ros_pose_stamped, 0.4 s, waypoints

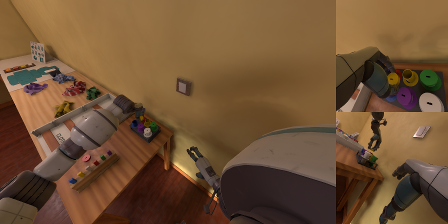R 278 -308 72, 57 -10 -82, 80 -14 58, 119, tips 21 -14 152, 30 130 154, 6 130 154. L 722 -160 135, -1 0 -100, -84 54 0, 36, tips 22 -29 153, 34 -85 154, 8 -86 154. Camera 135 -43 742, 61 -37 -70, -52 -85 0
right_pose: {position: {x: 0.2785, y: -0.3081, z: 0.0724}, orientation: {x: 0.730, y: 0.612, z: 0.195, w: 0.231}}
right_gripper: {position: 0.1190}
right_thumb: {thumb_x: 0.0213, thumb_y: -0.0136, thumb_z: 0.1519}
right_index: {index_x: 0.0299, index_y: 0.1297, index_z: 0.1536}
right_middle: {middle_x: 0.0058, middle_y: 0.1303, middle_z: 0.1545}
left_pose: {position: {x: 0.7225, y: -0.1603, z: 0.1348}, orientation: {x: 0.478, y: -0.878, z: -0.001, w: 0.003}}
left_gripper: {position: 0.0361}
left_thumb: {thumb_x: 0.0216, thumb_y: -0.0286, thumb_z: 0.1532}
left_index: {index_x: 0.0337, index_y: -0.0847, index_z: 0.1544}
left_middle: {middle_x: 0.0081, middle_y: -0.0855, middle_z: 0.1541}

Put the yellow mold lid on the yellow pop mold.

right_pose: {position: {x: 0.2787, y: -0.3076, z: 0.0729}, orientation: {x: 0.730, y: 0.613, z: 0.196, w: 0.231}}
right_thumb: {thumb_x: 0.0212, thumb_y: -0.0135, thumb_z: 0.1519}
right_index: {index_x: 0.0300, index_y: 0.1295, index_z: 0.1536}
right_middle: {middle_x: 0.0057, middle_y: 0.1302, middle_z: 0.1545}
left_pose: {position: {x: 0.7235, y: -0.1740, z: 0.1289}, orientation: {x: 0.497, y: -0.868, z: 0.000, w: 0.003}}
left_gripper: {position: 0.0217}
left_thumb: {thumb_x: 0.0239, thumb_y: -0.0578, thumb_z: 0.1452}
left_index: {index_x: 0.0318, index_y: -0.0702, index_z: 0.1505}
left_middle: {middle_x: 0.0079, middle_y: -0.0718, middle_z: 0.1493}
